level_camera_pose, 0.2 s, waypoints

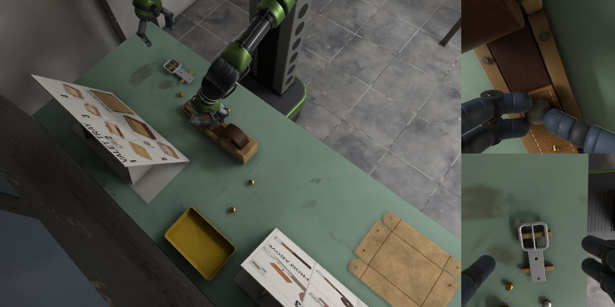R -292 753 765, 2 100 1, 67 -2 74, 80, tips 0 -49 146, 12 48 147, -12 48 147. L -118 867 475, 3 100 1, -93 3 -36, 10, tips 0 13 127, 12 -14 131, -12 -14 131. Base. Camera 903, -6 92 38, 100 6 0
R427688441502600501567498574080t500500500i500500500m500500500 L470717369503600501407503464010t500500500i500500500m500500500 B500500500

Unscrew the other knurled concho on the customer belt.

L470715369502600501404502472020t500506501i500494500m500494500
